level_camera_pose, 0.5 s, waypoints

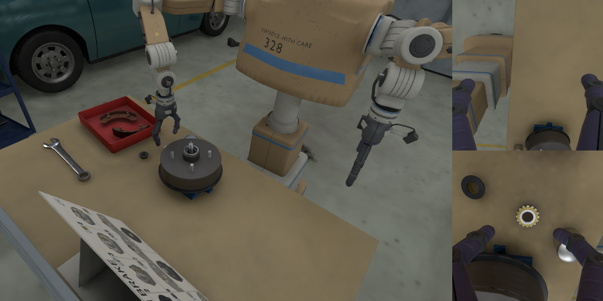R -160 671 839, 0 100 0, 55 0 83, 71, tips 0 -48 146, 0 39 147. L 378 487 547, -1 100 1, -48 0 -88, 126, tips 0 75 146, 0 -74 146. Base. Camera 744, 5 65 76, 100 -8 0
R460668460500600500555500583071t500500500i500500500 L594622387499600501452500412126t500500500i500500500 B500500500

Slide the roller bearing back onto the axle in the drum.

R460671460500600500555500583044t500516499i500481497 L594622387498600501452500412126i500501501
